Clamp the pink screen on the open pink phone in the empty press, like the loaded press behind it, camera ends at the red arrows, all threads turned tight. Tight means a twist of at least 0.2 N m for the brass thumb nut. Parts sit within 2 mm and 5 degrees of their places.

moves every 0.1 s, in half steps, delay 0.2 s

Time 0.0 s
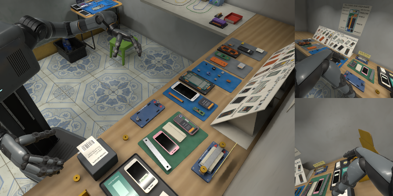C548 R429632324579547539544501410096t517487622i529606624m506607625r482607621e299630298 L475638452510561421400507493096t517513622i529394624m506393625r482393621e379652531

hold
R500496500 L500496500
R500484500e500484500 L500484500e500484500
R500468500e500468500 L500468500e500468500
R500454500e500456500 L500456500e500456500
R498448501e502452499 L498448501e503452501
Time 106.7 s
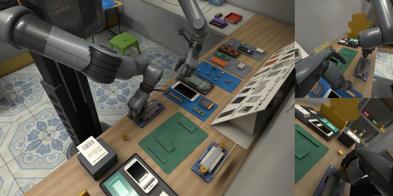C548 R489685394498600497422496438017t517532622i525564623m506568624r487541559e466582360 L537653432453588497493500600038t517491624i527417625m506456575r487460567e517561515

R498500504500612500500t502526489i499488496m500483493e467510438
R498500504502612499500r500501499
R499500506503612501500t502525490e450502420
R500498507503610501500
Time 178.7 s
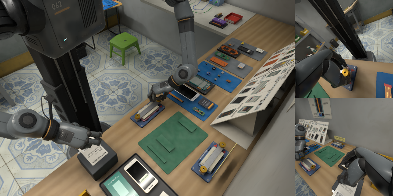C548 R450649347528582550587500451034t517521623i526572624m506572625r487540567e340563332 L514685421496600501599503512032t517478624i526429625m506429625r487460567e530577477

L497498499497390499500
L497498499497388499500
L497500499499388498500
L497500499499390498500
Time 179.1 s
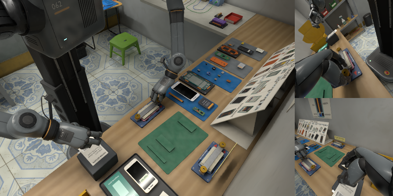C548 R450649347528582550587500451034t517521623i526572624m506572625r487540567e340563332 L514685421498600497559503581032t517478624i526429625m506429625r487460567e525576498

L496498498499390498500
L497498499499388498500
L497498499499390498500
L496500498499388498500e458572509
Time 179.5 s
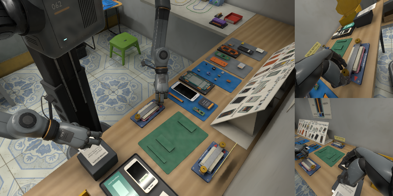C548 R449649347528582550587500451034t517521623i526572624m506572625r487540567e340563332 L514685421500600497482503598032t517478624i526429625m506429625r487460567e516579513

L498498497499390496500
L498500497501388497500e461594468
L498500497501390497500
L497500495501388497500e451602439
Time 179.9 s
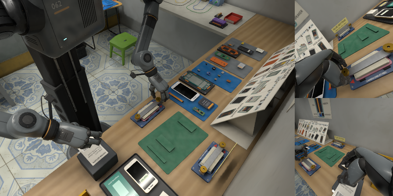C548 R449649347528582550587500451034t517521623i526572624m506572625r487540567e340563332 L514685421502600498411503545032t517478624i526429625m506429625r487460567e505599514

L496500498502412499500
L496498498502456499500
hold
hold
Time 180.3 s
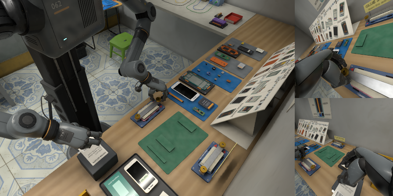C548 R449649347528582550587500451034t517521623i526572624m506572625r487540567e340563332 L514685421503600500401503487032t517478624i526429625m506429625r487460567e497614504

hold
L502500499t500494500i499507500m500506500
Lt500488500i499511500m500511500
Lt500491498i500505499m500504499r500500499
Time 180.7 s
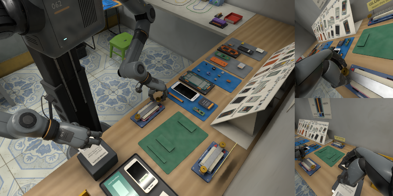C548 R450649347528582550587500451034t517521623i526572624m506572625r487540567e340563332 L514685421503600500401503487031t517477624i526429625m506430625r487460567e497614504

Lt502482494i499508497m500508496r500500497
Lt503472488i499514494m500513493
Lt504471488i499516494m500515493r500500497
Lt504471488i499517494m500516493r500500497
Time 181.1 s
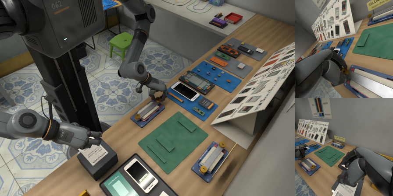C548 R450649347528582550587500451034t517521623i526572624m506572625r487540567e340563332 L514685421503600500401503487018t517470623i525435625m506435624r487460565e497614504

L503498501t504471488r500500497
Lr500500497
Lr500500497
L500498500500524500500
L500498500500568500500r500499498e537442540
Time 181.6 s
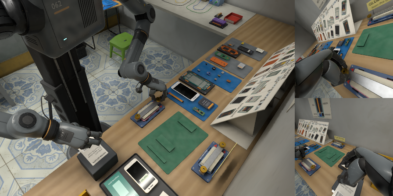C548 R449649347528582550587500451034t517521623i526572624m506572625r487540567e340563332 L514685421503600500401503487017t517469623i525436624m506436624r487460561e497614504

L501498502500598500500
L501498502500608500500e545402549
L500498500498612501500t504470487r500499499
L500498500498612501500
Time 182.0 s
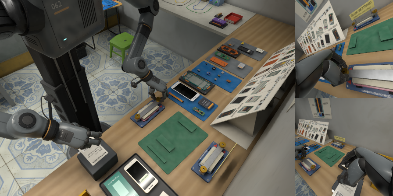C548 R449649347528582550587500451034t517521623i526572624m506572625r487540567e340564332 L514686421503600500404503528017t517469623i525436624m506436624r487459558e503604511

L500498500498612501500e536424507
L500500500498612501500
L502500499499612503500
L501498497501612502500
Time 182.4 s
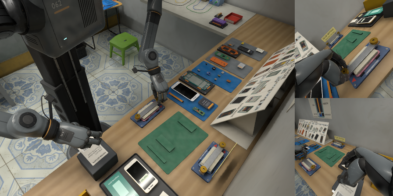C548 R450649347528582550587500451034t517521623i526572624m506572625r487540567e340563332 L514686421502600497455504589017t517470623i525436624m506436624r487458557e510586516

L501498497501610502500
L499500498499612503500e546486422
L499500498501610502500
L499498498501612502500
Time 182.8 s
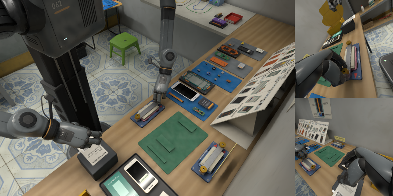C548 R450649347528582550587500451034t517521623i526572624m506572625r487540567e340563332 L514686422500600497535503594017t517470623i525436624m506436624r487458557e521576506

L499500498501612502500
L498500497503612501500
L498498497503612501500
L496500498503612501500
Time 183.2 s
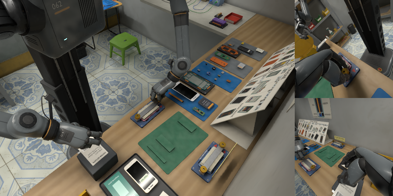C548 R450649347528582550587500451034t517521623i526572624m506572625r487540567e340563332 L515686422497600497592504539017t517470623i525436624m506436624r487458557e528577488

L496500498503612501500
L496498498503610501500t504469487i499515495m500514494r500499499
L496500498503610501500
L494500499502612499500
